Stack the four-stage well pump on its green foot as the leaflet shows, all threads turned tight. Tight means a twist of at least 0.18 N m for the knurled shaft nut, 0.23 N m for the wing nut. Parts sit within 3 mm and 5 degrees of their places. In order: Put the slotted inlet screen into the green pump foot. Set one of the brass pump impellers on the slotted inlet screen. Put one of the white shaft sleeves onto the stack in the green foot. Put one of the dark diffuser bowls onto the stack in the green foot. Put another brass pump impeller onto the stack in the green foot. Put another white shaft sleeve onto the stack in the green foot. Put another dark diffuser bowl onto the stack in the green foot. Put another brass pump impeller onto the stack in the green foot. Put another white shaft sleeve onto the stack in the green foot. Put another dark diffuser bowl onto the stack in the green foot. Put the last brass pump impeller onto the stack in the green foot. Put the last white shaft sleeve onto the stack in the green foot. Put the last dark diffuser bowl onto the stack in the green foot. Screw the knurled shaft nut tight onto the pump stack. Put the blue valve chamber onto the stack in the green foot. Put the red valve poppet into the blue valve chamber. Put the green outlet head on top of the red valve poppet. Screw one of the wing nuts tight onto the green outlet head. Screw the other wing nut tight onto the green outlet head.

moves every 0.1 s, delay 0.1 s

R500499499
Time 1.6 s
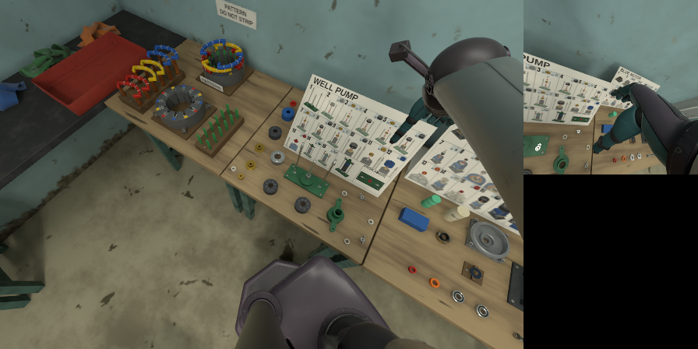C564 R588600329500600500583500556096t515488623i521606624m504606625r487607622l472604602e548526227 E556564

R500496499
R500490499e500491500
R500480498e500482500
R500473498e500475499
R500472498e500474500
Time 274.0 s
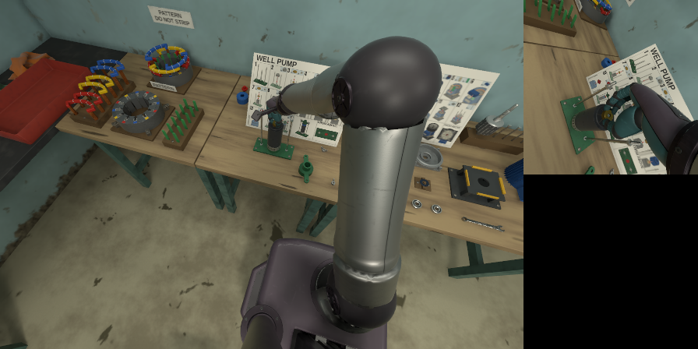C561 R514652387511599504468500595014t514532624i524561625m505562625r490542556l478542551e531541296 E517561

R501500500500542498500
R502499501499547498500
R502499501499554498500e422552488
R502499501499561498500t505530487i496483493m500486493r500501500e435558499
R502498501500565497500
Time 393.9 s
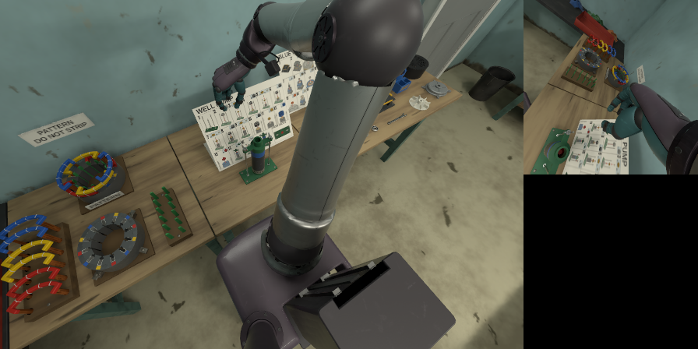C560 R479615373496600503406497465010t515529624i515565625m507544574r491540566l479539559e527531305 E469560

R517502496498490496500
R512501497498493498500
R507500497499496499500
hold
hold
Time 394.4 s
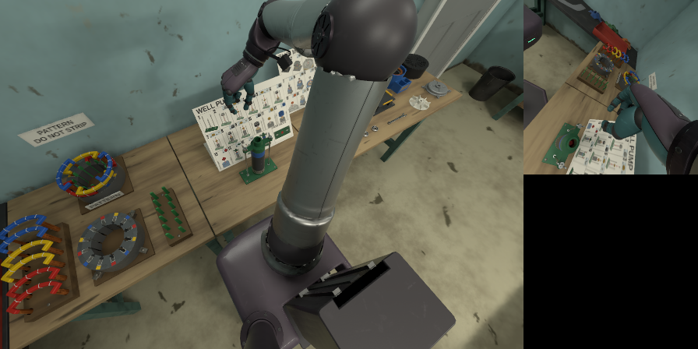C560 R485616372500600500412500453010t515529624i515565625m507544574r491540566l479539559e527533308 E469560

hold
R500515499
R500531499
R501547499
R501553500
R501552499
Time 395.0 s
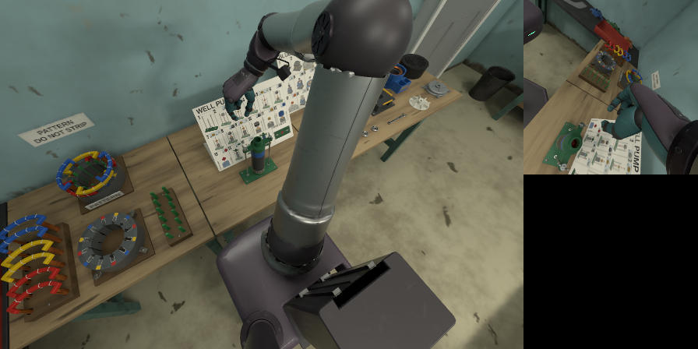C560 R485622372500600500412500453010t515529624i515565625m507544574r491540566l479539559e528534312 E469560

R500546499
R501536499
R501526498
R501515499
hold
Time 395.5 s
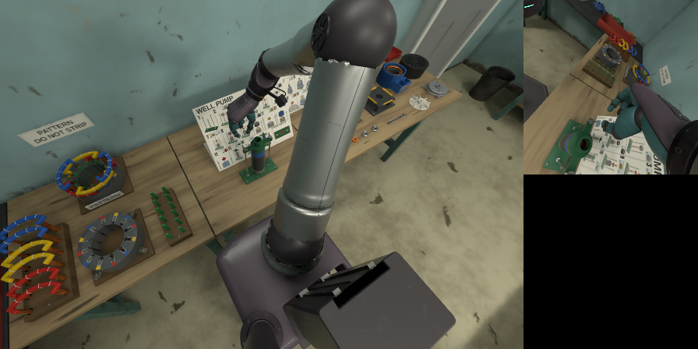C560 R485644372500600500412500453010t515529624i515565625m507544574r491540566l479539559e530540322 E469560

hold
hold
R500511499
R500523499t501508498i501493498m500500499r499500499l500500499
R500528499t500503500i500498500m499500500r499500500l500500501
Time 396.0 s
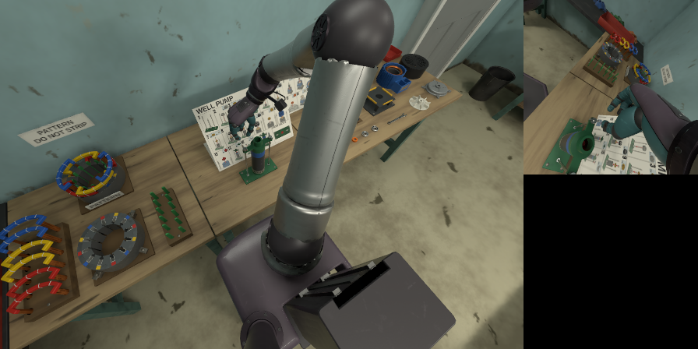C560 R485648372500600500412500453010t515529624i515564625m507544574r491540566l479539559e531540323 E469560

R501523499t501510497i501491497m500500499r500500499l500500499
R501514498t502519493i503482493m500500497r500500497l500500498
Rt500502500i500498500m500500499r500501500l501500500
Rt500505499i501495499m500500498r500501498l500501499
Rt499490503i499509503m500500502r500500502l500500502
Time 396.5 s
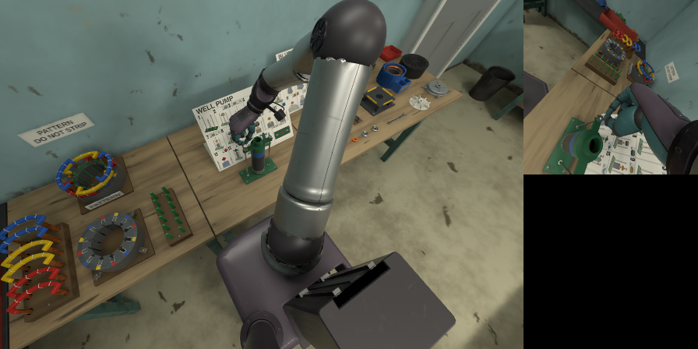C560 R485656372500600500412500453000t516540622i517554623m506544572r490540565l479539558e531544328 E469560

Rl500500501
hold
Ri499503501
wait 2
R500503499
R500506499
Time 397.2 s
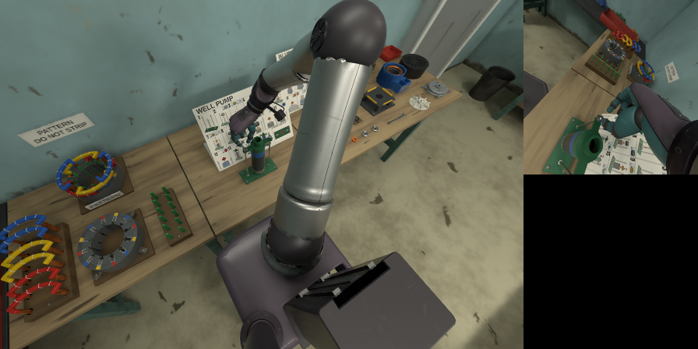C560 R485656372500600500412500453006t515531624i515562625m506544574r490540566l479539559e532544328 E469560

R500509499
R499509499
R500506499
R501504499
R502505499
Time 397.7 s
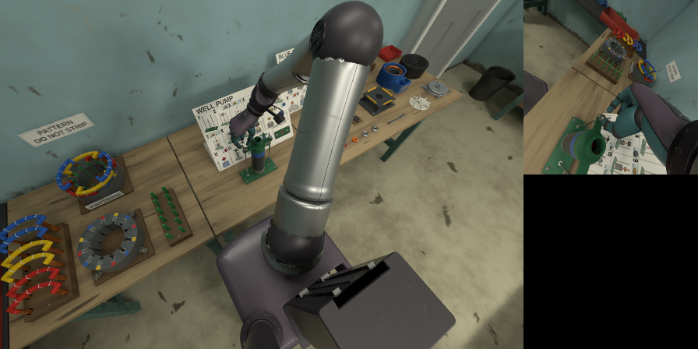C560 R485659372500600500412500453006t515531624i515562625m506544574r490540566l479539559e532546330 E469560

R501508499
R501509499500502499500
R500508499500505499500
R500505499500513500500
R500502499500523500500
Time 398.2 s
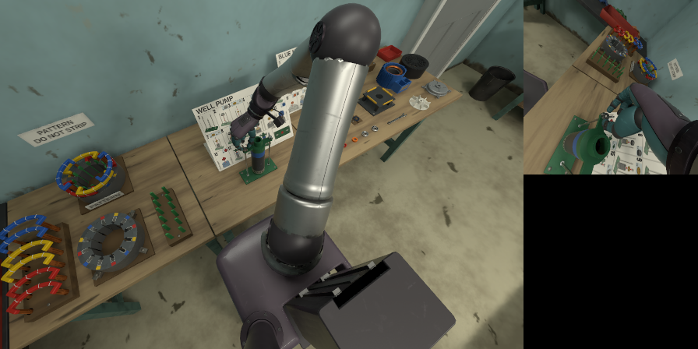C560 R485662372500600500411500454006t515531624i515562625m506544574r490540566l479539559e532547332 E469560

R500499499500540500500
R500499499500553500500
R501499499501553500500e502481472
R502499499501545500500
R501499499501537500500
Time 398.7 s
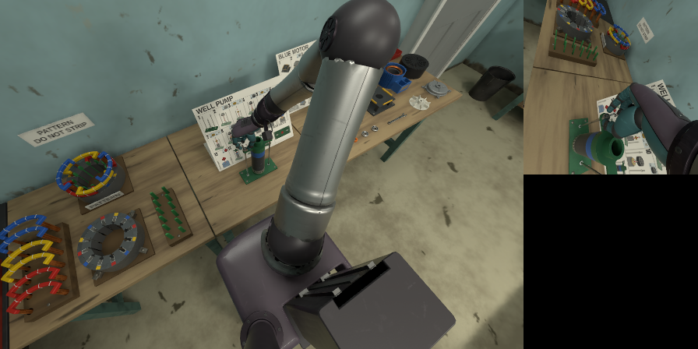C560 R484663372500600499401500512006t515531624i515562625m506544574r490540566l479539559e534541324 E469560

R500500499500532500500
R500499499500530500500
R501500499501529500500i499500500
R502501499501528499500t506503501e547515500
R502501498500527499500i499501500
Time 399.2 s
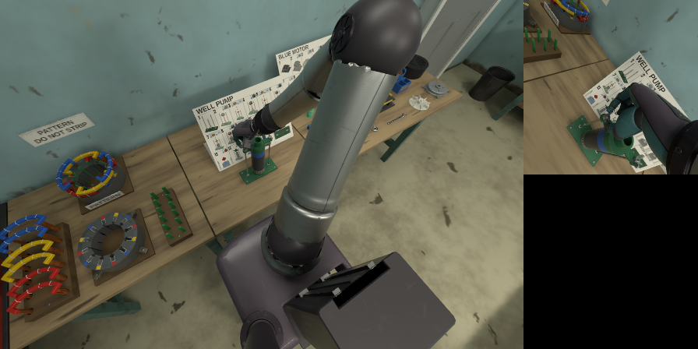C560 R484663372500600499417500556008t510529624i516562625m506544574r490540566l479539559e537539318 E469560

R502500499500527500500t510503501e561534510
R502499501500528500500t512503500i499500500e547532513
R502498502501524500500t513505499
Rt506506498i498498499
Rt499501499
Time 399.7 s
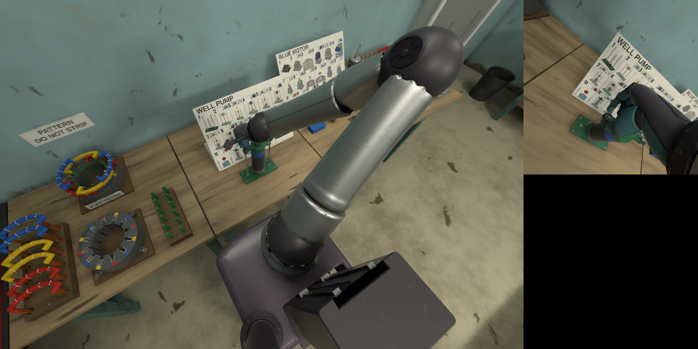C560 R484663371500600499449501586007t519532625i516564626m506544574r490540566l479539559e558550322 E469560

R504499503501502500500t495498500
Ri498499500
hold
Rt498497500i497501500
R505499503501499500500t499486500i496515499
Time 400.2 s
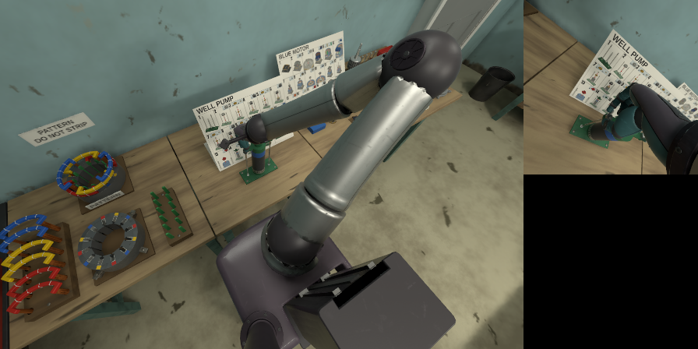C560 R484663371500600499453501588006t516532624i516563626m506544574r490540566l479539559e559551323 E469560

R505499503501496500500t499478500i496526498
R506498504501493500500i496529498
R504498504500492500500i498523498
R500499500500491500500i501502500
R498499499500490500500i503494502
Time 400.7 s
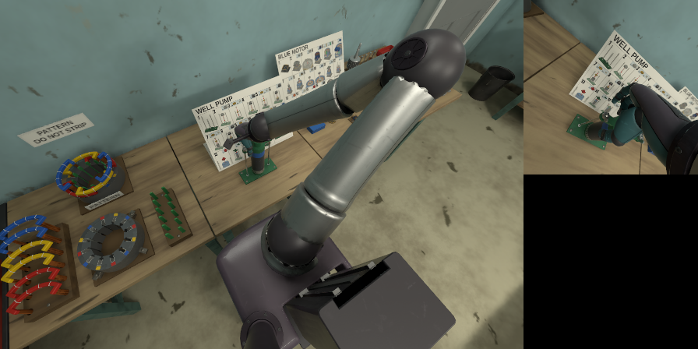C560 R485663372500600499447501585042t515510624i512591623m506544574r490540566l479539559e558549321 E469560

R499499499500490500500
R500499499500491500500i501496501
R500499499500491500500
R501499499500491500500i500499500
R500499499500490500500
